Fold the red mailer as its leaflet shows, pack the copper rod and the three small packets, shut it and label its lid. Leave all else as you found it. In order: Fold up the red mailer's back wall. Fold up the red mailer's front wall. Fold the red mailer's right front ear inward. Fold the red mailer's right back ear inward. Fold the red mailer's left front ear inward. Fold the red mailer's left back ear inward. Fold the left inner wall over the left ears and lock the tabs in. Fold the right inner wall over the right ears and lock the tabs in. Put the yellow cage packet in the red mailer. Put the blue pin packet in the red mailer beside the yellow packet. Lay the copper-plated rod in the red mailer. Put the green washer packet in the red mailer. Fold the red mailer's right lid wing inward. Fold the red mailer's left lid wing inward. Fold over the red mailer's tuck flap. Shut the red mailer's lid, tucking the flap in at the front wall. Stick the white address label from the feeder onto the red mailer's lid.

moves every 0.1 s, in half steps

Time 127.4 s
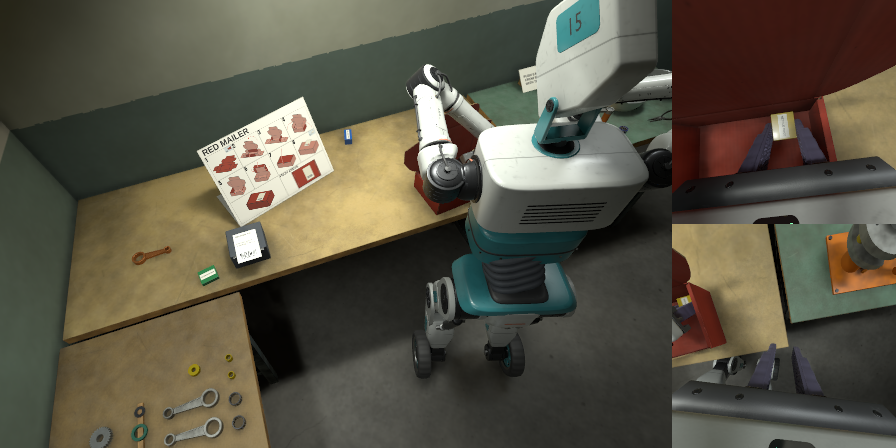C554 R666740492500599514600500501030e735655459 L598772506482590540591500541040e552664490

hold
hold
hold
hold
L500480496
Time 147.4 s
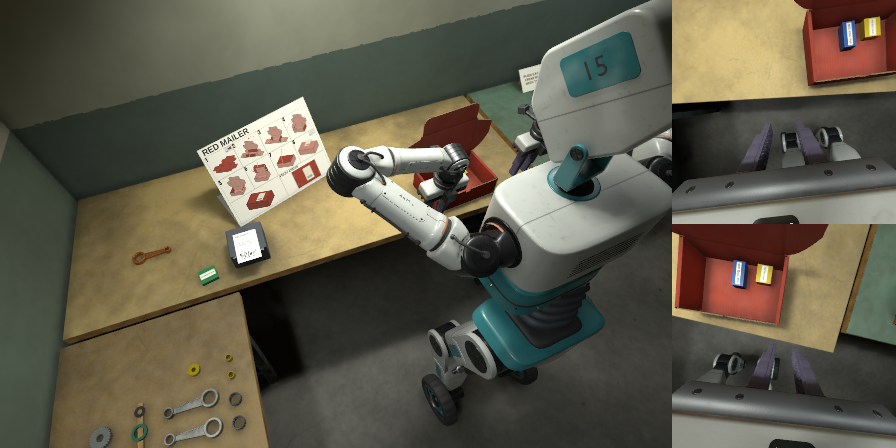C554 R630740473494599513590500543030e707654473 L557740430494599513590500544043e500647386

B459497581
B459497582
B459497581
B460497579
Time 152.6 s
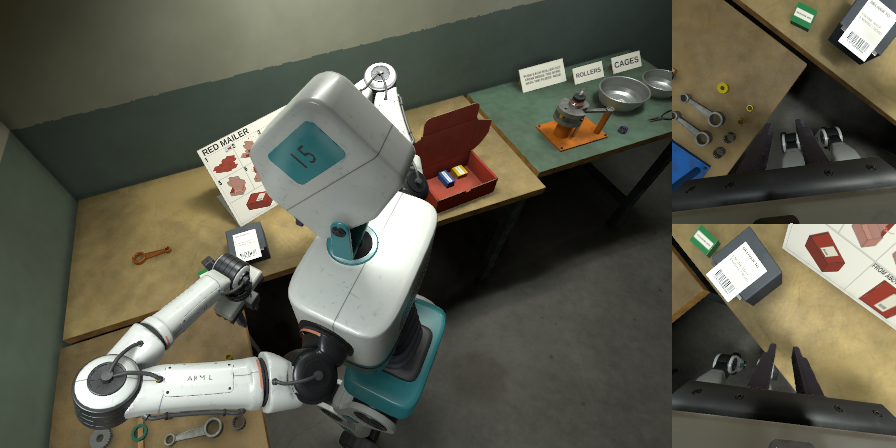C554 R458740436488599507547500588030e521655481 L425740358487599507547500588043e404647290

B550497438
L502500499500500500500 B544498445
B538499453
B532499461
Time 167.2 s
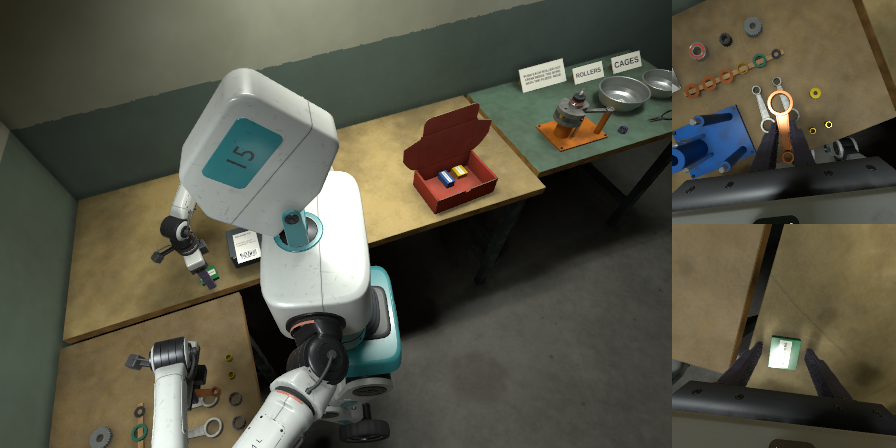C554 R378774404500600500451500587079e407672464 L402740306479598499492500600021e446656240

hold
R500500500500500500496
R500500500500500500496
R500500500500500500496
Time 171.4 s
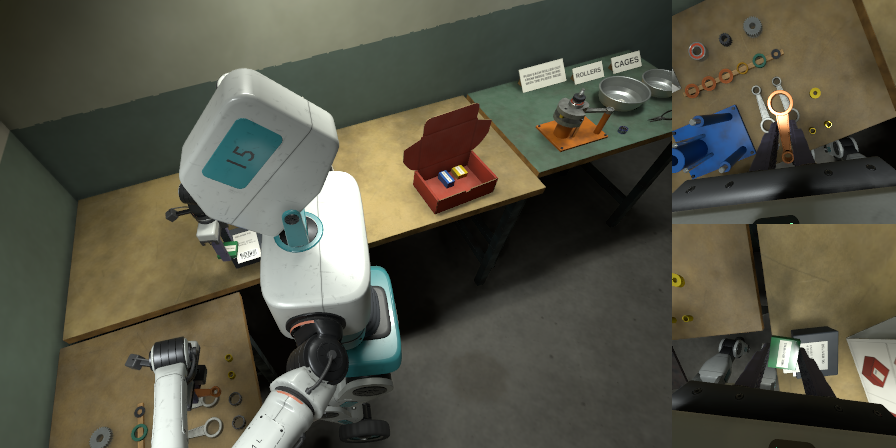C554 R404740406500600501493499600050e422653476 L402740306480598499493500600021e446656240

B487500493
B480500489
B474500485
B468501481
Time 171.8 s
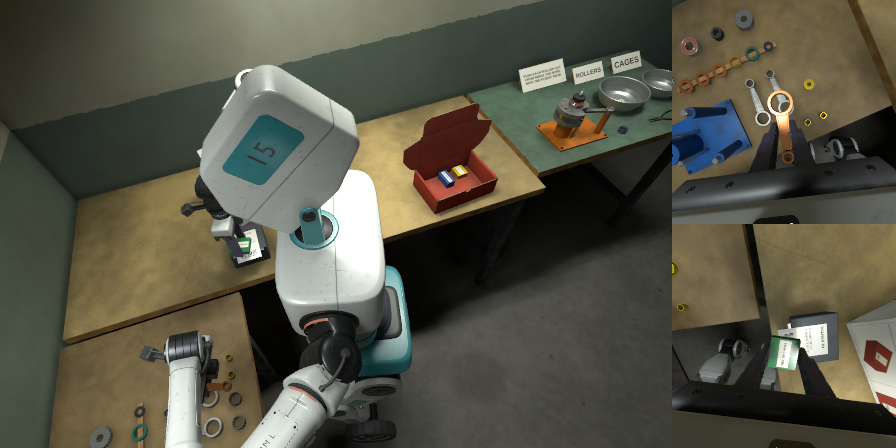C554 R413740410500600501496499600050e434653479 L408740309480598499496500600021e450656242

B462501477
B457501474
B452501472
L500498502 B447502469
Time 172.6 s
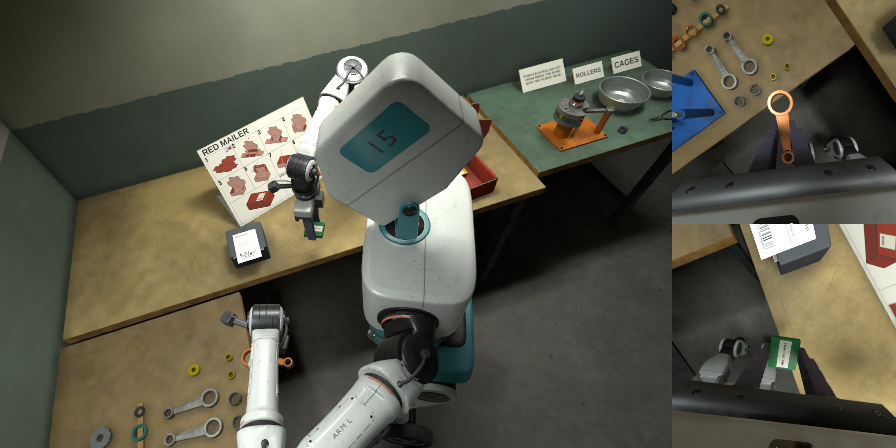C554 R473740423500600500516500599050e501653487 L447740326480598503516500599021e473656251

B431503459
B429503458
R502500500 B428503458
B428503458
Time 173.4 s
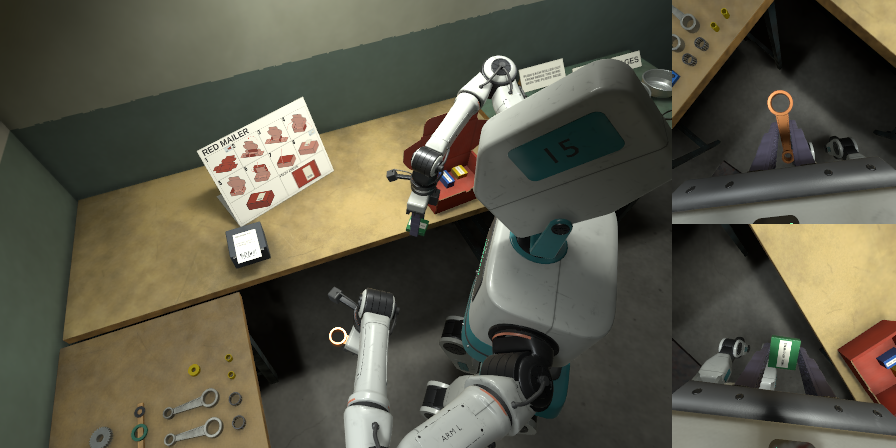C554 R550740422500600500540500592050e594653477 L501740335481598508540500592021e506656256

B436502462
B439502464
B442502466
B447502469
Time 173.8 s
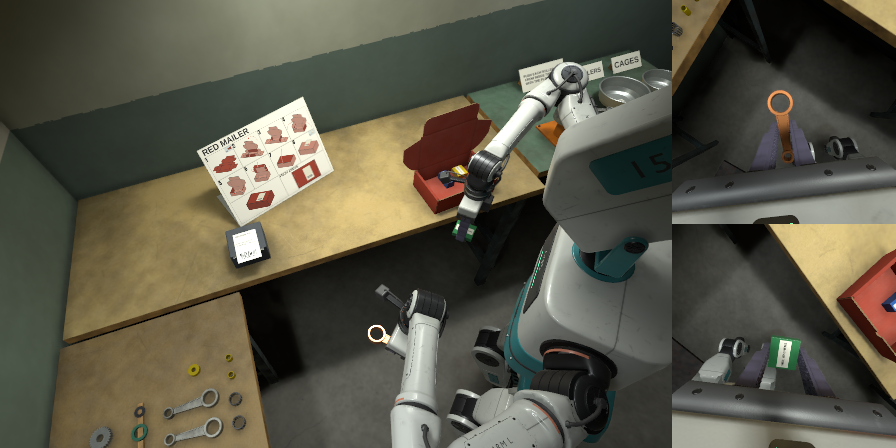C554 R583740416500600500550500587050e633653465 L524740334482598510550500587021e521656255

B452501472
B457501474
R498500501 B462501477
B468501481
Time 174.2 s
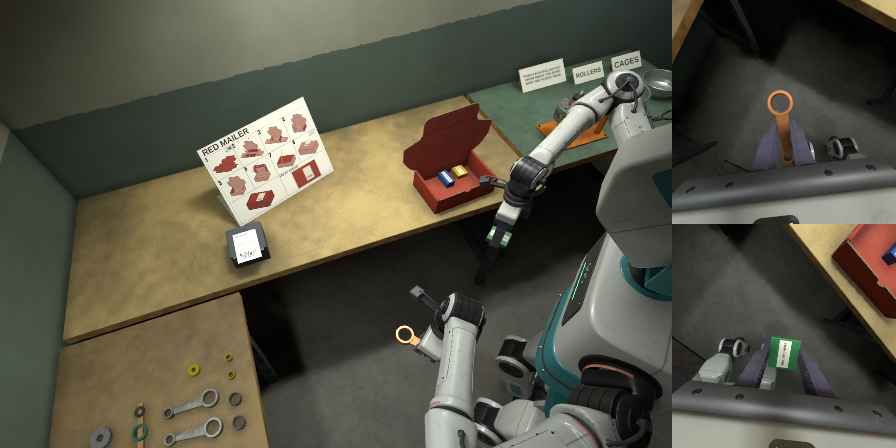C554 R604740410500600500556500583050e660653454 L539740333483598512556500583021e532656254

R497500499 L499500498 B475500485
B481500489
B488500493
B494500497
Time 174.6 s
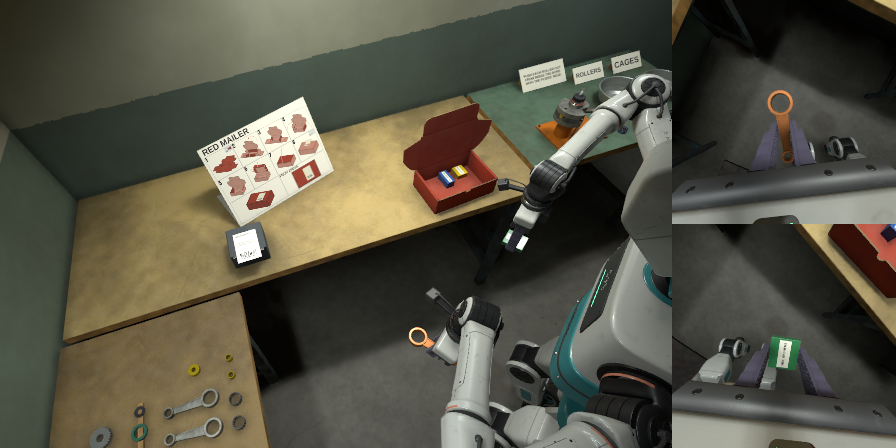C554 R612740407500600500559500581050e671653448 L546740331483598512559500581021e536656253

B502500495
B512500485
B524499471
R499502503 L498500504 B534499458
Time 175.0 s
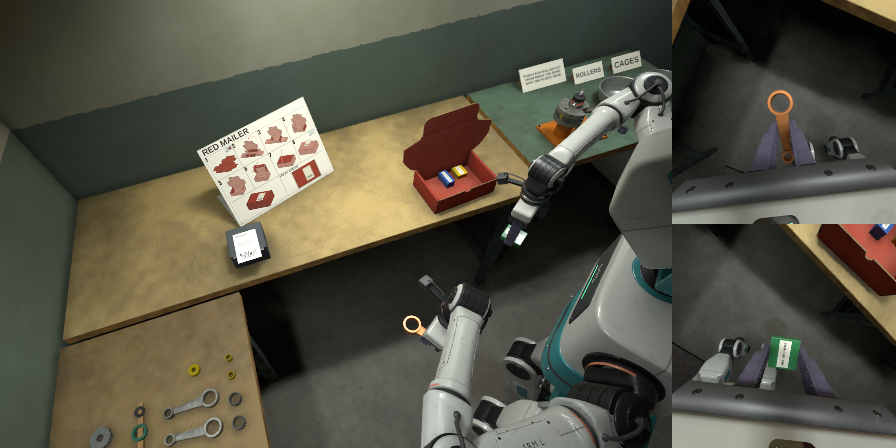C554 R613739411500600501562499578050e673653450 L543740339484598513562500578021e530656261

B542498447
L500498503 B549497438
R501500502 B554496431
B557496427
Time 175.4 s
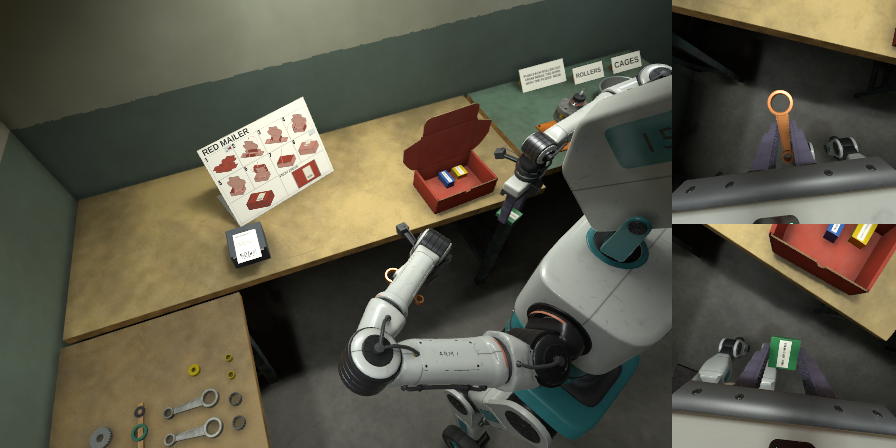C554 R615740433500600500577499563050e681653458 L531740378487598516577500563021e506656298

L501500501 B558496426
B557496428
B554497432
B548497439
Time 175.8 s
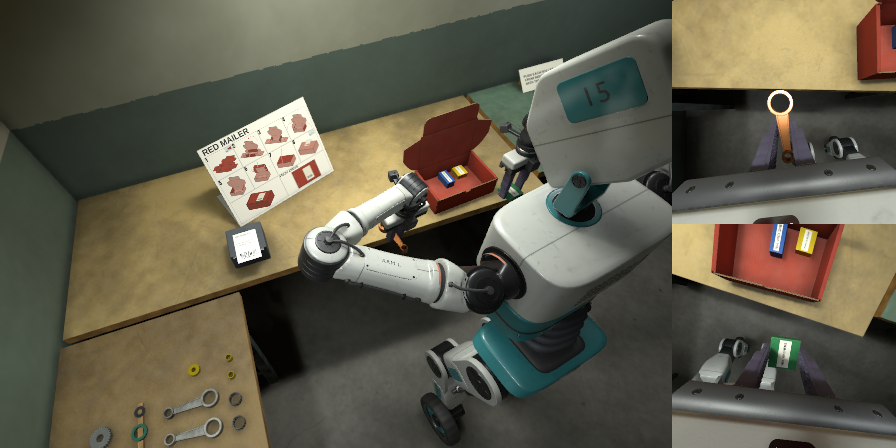C554 R622740455500600500589500545050e692653465 L528740419491598518589500545021e486656348

R501500498 B541498448
B532499458
B523499471
B512499485
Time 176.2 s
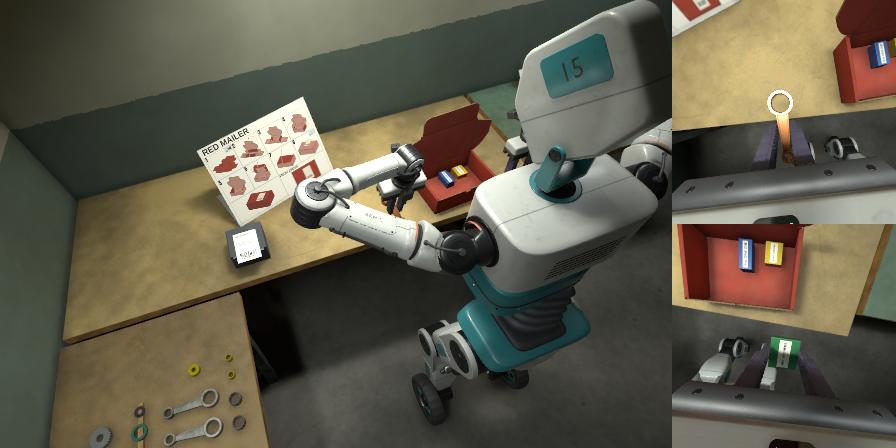C554 R627740465500600500594500535050e700653468 L530740440493598519594500535021e480656379

R498498499 L500496496
R499498497
hold
hold
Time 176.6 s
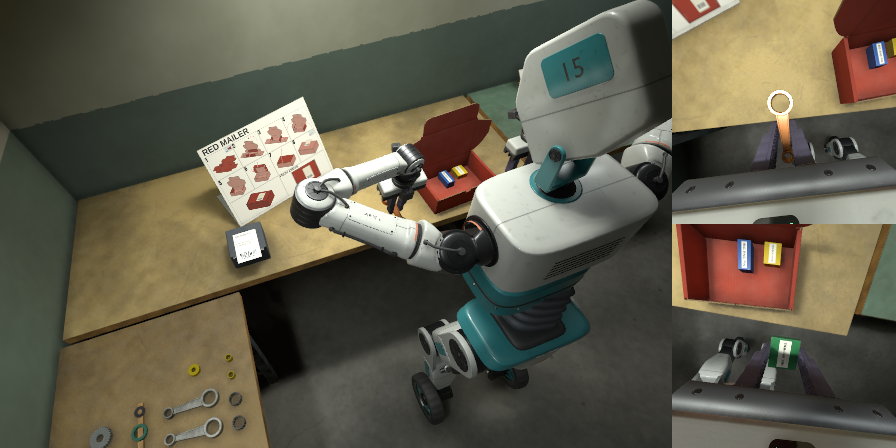C554 R628740466501600500594499535050e700653468 L530740440493598520594500535021e479656380

L499500502
R500500500
hold
hold
L521502521
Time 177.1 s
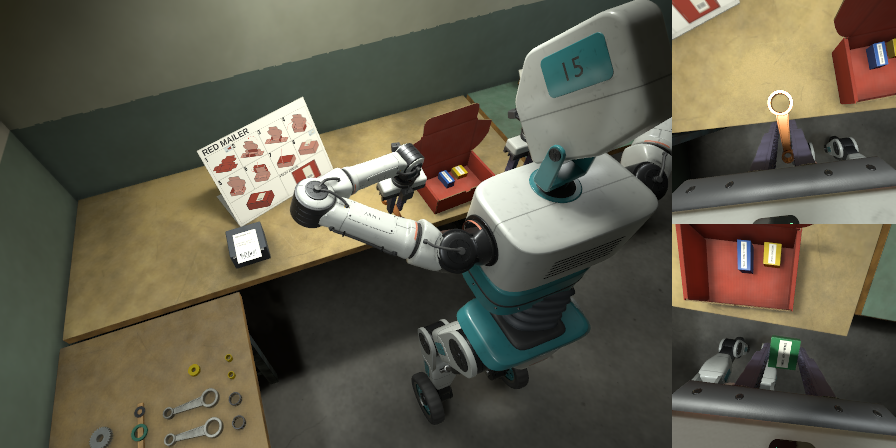C554 R628740466501600500594499535050e700653468 L531740441493598519594500535021e479656380

L544504543
L562506560500498500500
L571508569
L576508574502498501500e566486600
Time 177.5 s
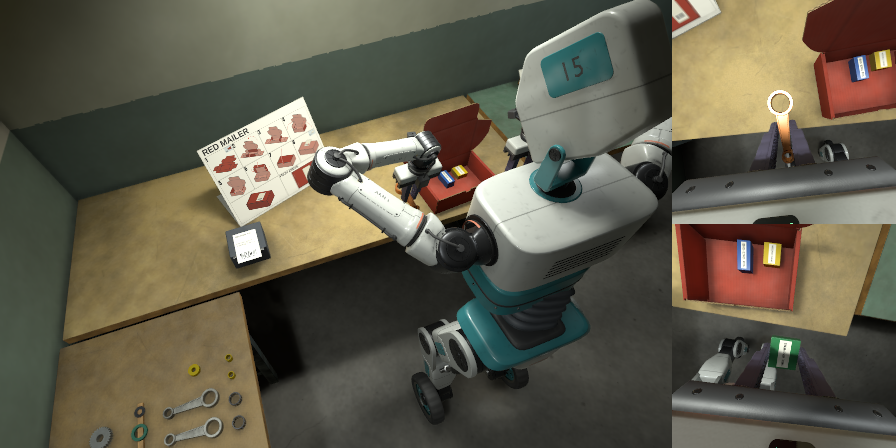C554 R628740466501600500594499535050e700653468 L544742454493598519593500536021e488653399

L577508576502498501500e571490593
L577508576503498499500e572500583
L575508575503498499500e571508574
L575508575e574516568
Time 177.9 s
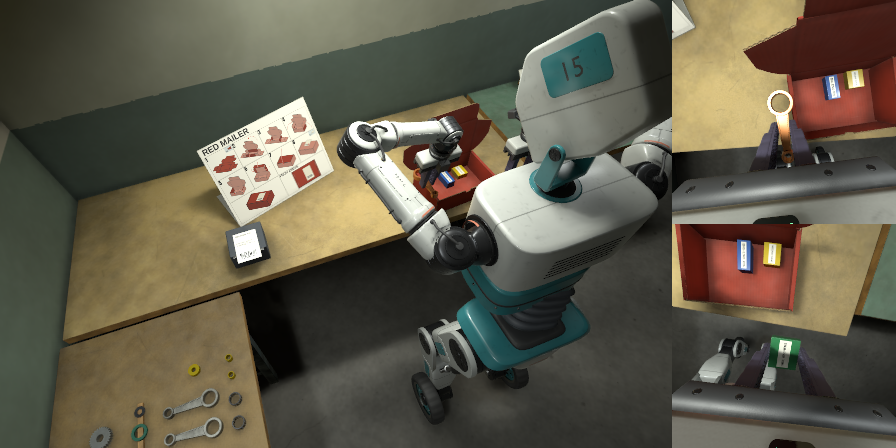C554 R628740466501600500594499535050e700653468 L559744469492598519593501537021e505653419

L573510575501498498500e576518560
L559522561
L542536547
L519554529
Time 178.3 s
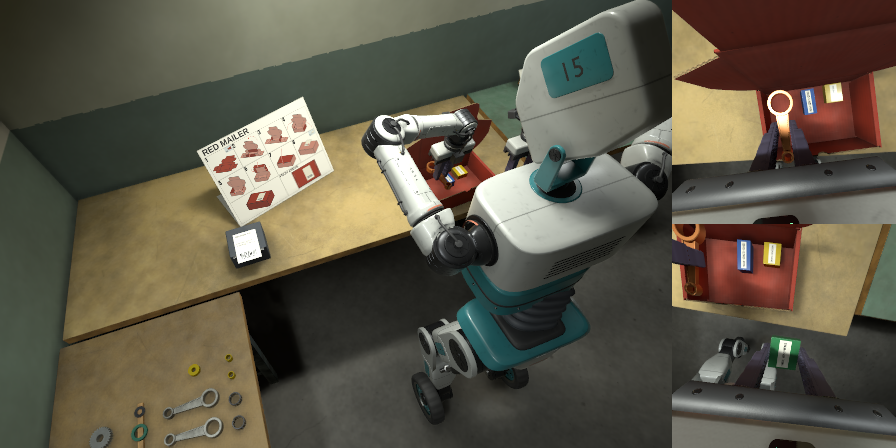C554 R628740466501600500594499535050e700653468 L573749482492598518592500538021e519658430

L502568514502500501500
L495572506
L496566505
L498556504
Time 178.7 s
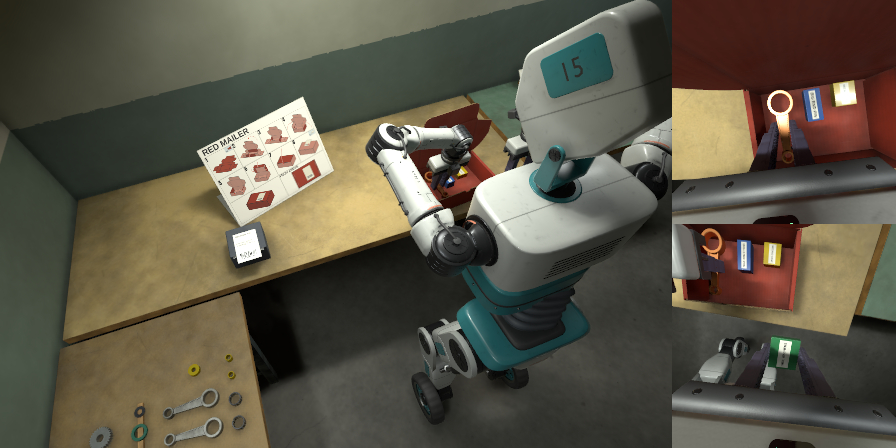C554 R628740466501600500594499535050e700653468 L573766485492598519592500539021e522667433

L499546502
L498534499
L500522500
hold
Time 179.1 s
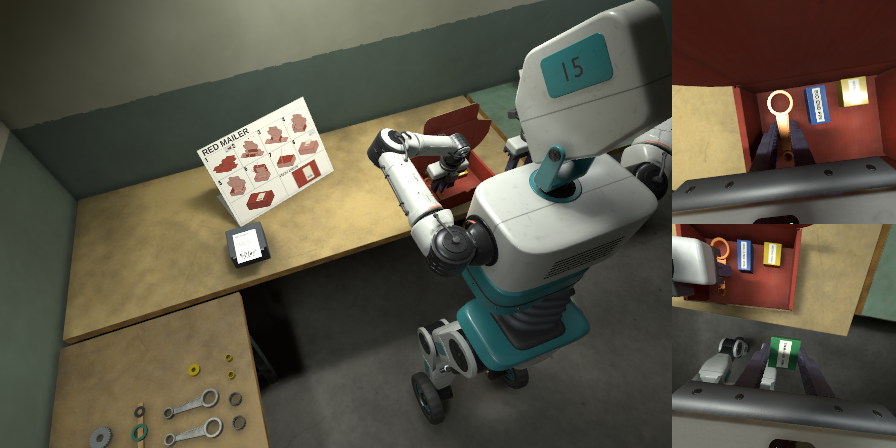C554 R628740466501600500594499535050e700653468 L573773485492598519592500538021e523672435

hold
L498498499
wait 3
L500500500500500500512
hold
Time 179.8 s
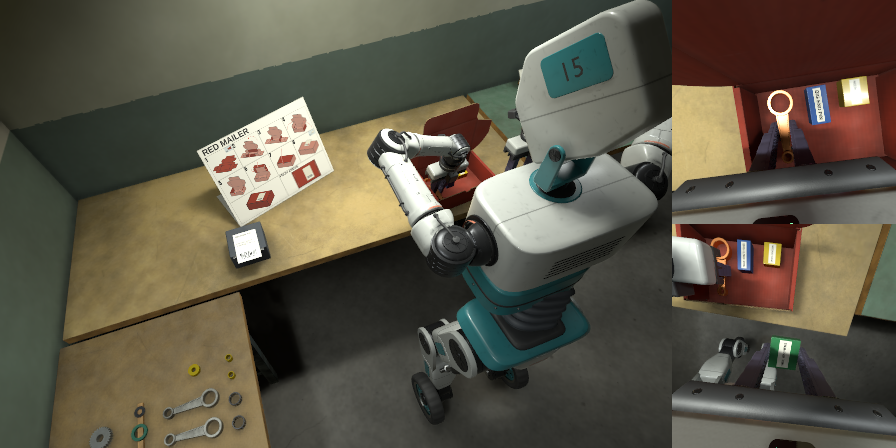C554 R628740466501600500594499535050e700653468 L573773485492598519592500538021e523672435

hold
hold
hold
hold
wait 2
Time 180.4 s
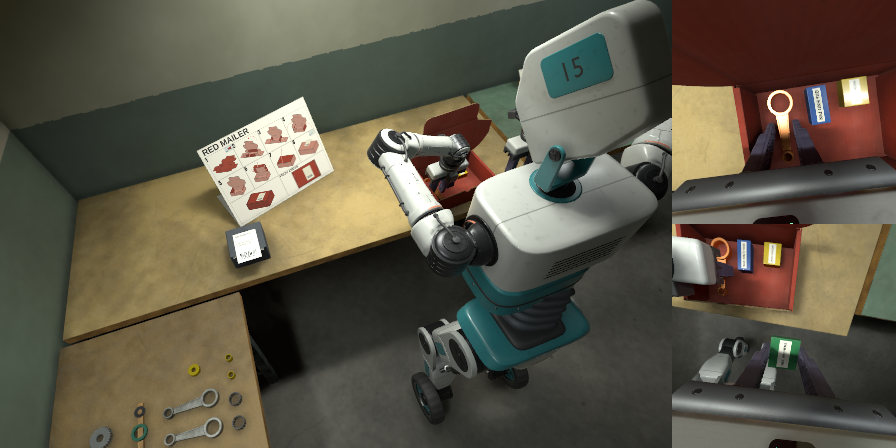C554 R628740466501600500594499535050e700653468 L573773485492598519592500538033e523672435

L500482500
L501460498
L501442498
L502430496e494452488
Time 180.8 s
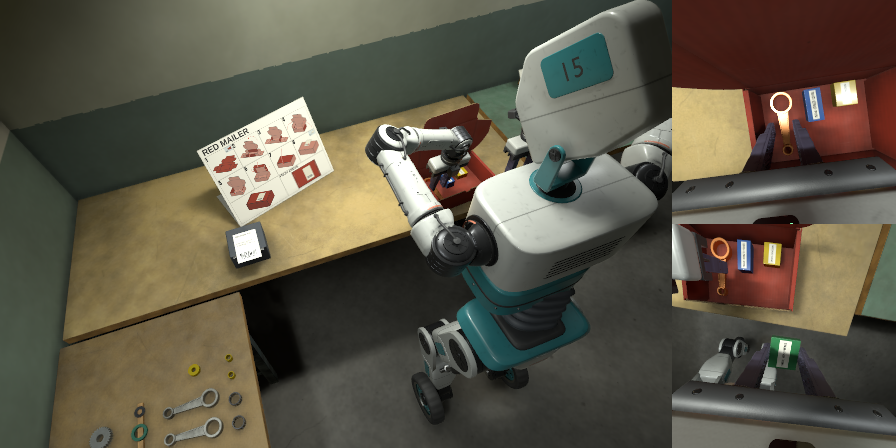C554 R628740466501600500594499535050e700653468 L573763484492598519592500539033e521668433

L501418494e492448485
R496500503 L499414488e485450480
R480504519 L482430472
R461510537500498500500 L464450454498500499500
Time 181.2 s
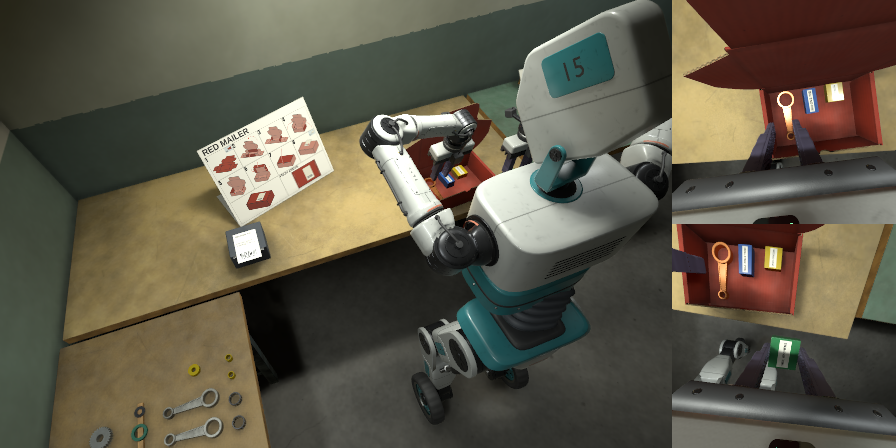C554 R625740469501600500594499535050e698653469 L570747480492598519592500538033e518657429

R441516554500496500500 L445470439496502498500
R431518567502496501500 L435484427496502498500
R427518570502496501500e427506527 L430492423496502500500
R432522565e427510523 L430492423494502499500
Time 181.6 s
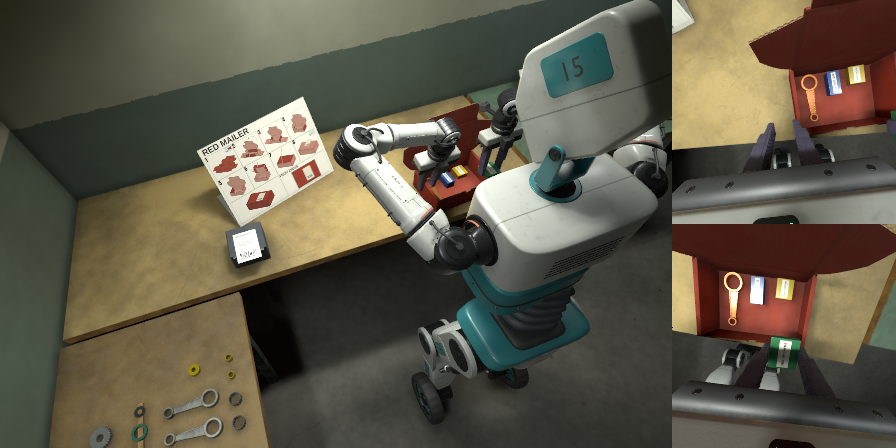C554 R612744481501600499593499537050e683655475 L558743466493598518593500537033e502653417

R447534552502498501500e442520519 L430492423
R463550536e459528516 L430492423496502500500
R482562518e476530513 L431492421496502500500
R496570505e489532510 L432492424494502499500
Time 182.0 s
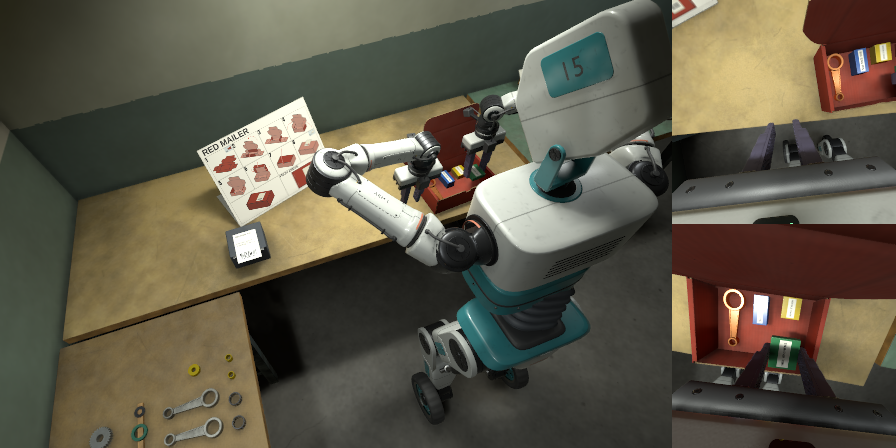C554 R603756489501600500592499538050e673660479 L541741447495599515594500535033e487653398

R502570501e494532508 L440492434
R502564501e492532507 L454494447
R500554500e488524506 L474498470497500501500
R501546498 L491500491
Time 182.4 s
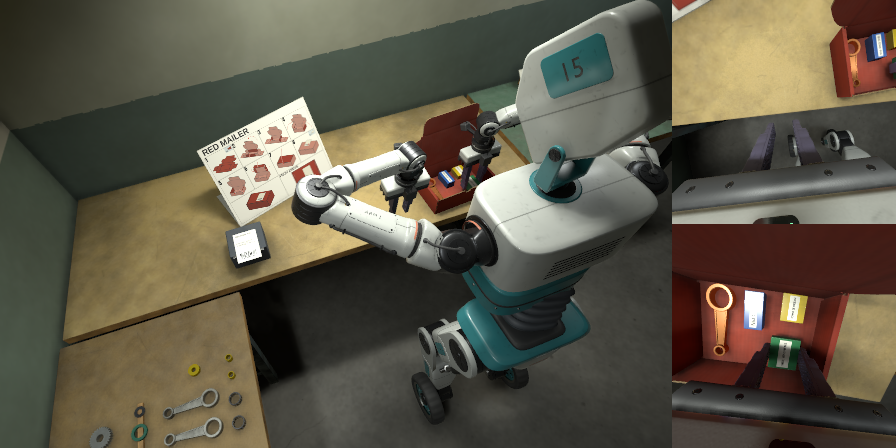C554 R603768489501600500592499538050e670667481 L533740438495599514594499535033e480656382

R500534500
R502522501
hold
R500502500
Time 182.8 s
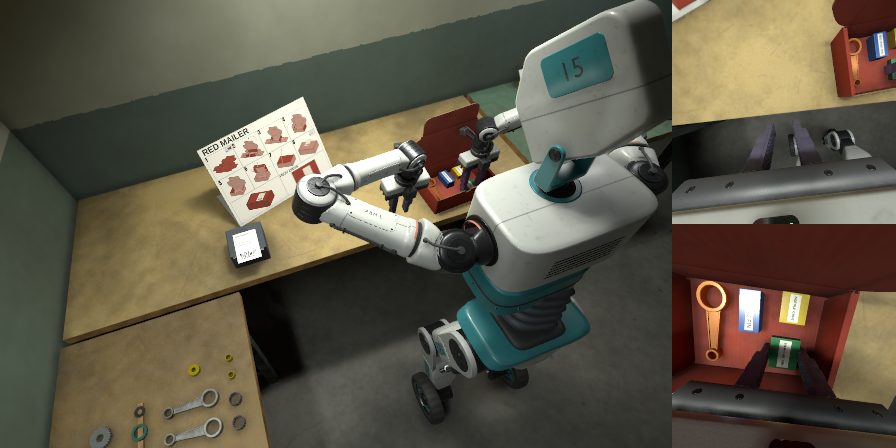C554 R604773489500600500592500538050e669670481 L533740438495599513594500535033e480656383

hold
hold
R500500500500498500512
hold
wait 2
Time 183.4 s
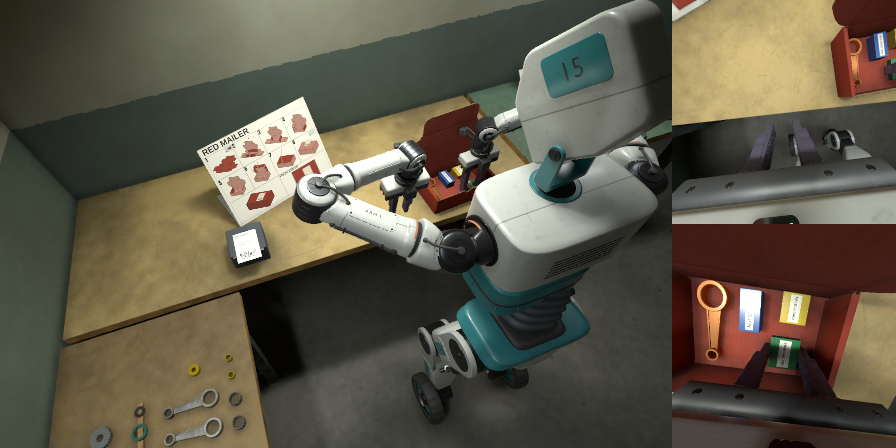C554 R604773489500600500592500539051e669670481 L533740438495599513594500535033e480656383

hold
hold
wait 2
R500480500 L501496516496484489500
R500458500 L502492532491466478500
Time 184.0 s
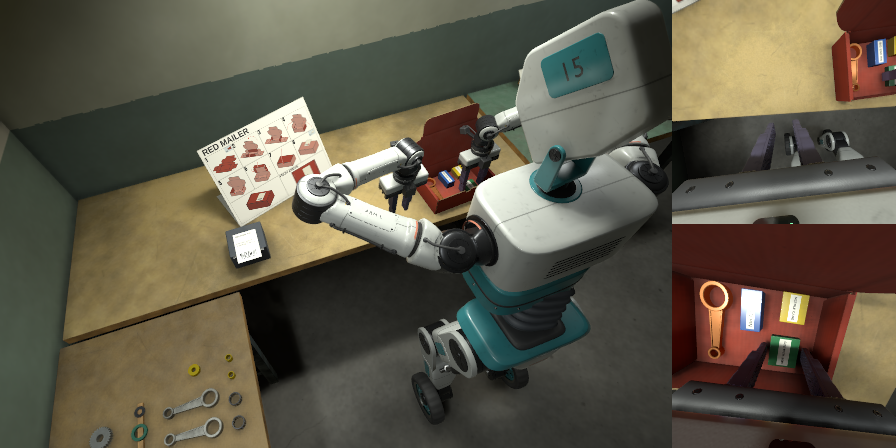C554 R604770489500600500592500539062e669669481 L533739440499599511590496543033e480656383

R498438499499502502500 L504490544487452472500
R500426500 L506490552485442466500e503506517
R501412503500502500500 L507486556484438464500
R502408505500508500500 L506484558484440464500
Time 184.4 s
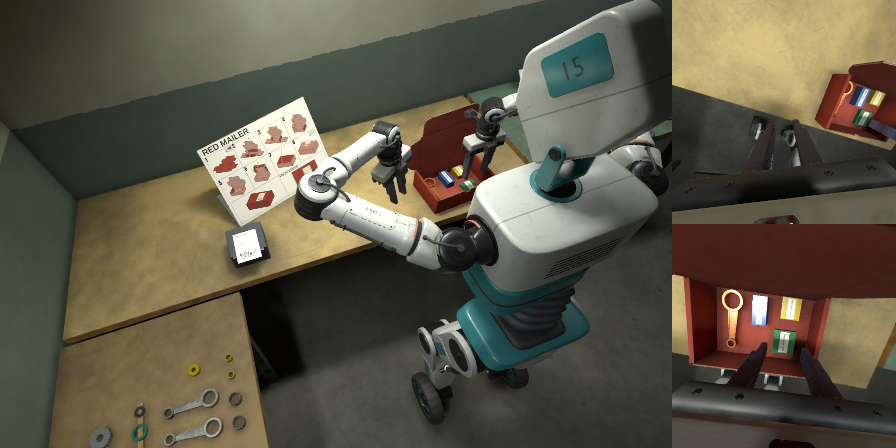C554 R604753489499600500593500537062e674662479 L534736452522598503561484578033e480658386

R508418517500526500500 L507484561486440465500
R514432531498544499500e513466486 L506484563486438465500
R519444544498560499500e510470487 L506484563486438465500
R521452550500570500500e509478491 L505484564486440465507
